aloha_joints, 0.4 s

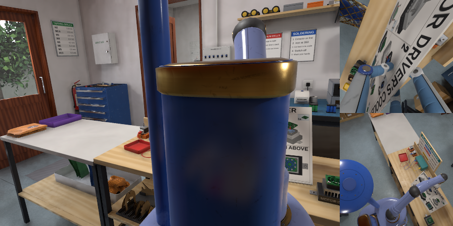R joints -16 42 -12 67 8 82 -1, 579 90 228, -17 -2 -98, 98 10 -17, 1, tips 0 -15 144, 5 -1 146, -5 0 146. Torso joints 577. Base. Camera -395 -74 485, 83 51 -24, 51 -86 -6
[-0.285, 0.739, -0.212, 1.162, 0.144, 1.429, -0.015, 0.01, 0.000, -0.015, 0.144, 0.005, -0.001, 0.146, -0.005, 0.000, 0.146, 0.577, 0.000, 0.000, 0.000]

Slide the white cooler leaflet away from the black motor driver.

[-0.285, 0.733, -0.213, 1.173, 0.147, 1.418, -0.011, 0.06, 0.000, -0.020, 0.144, 0.010, 0.002, 0.146, -0.010, 0.002, 0.145, 0.577, 0.000, 0.000, 0.000]
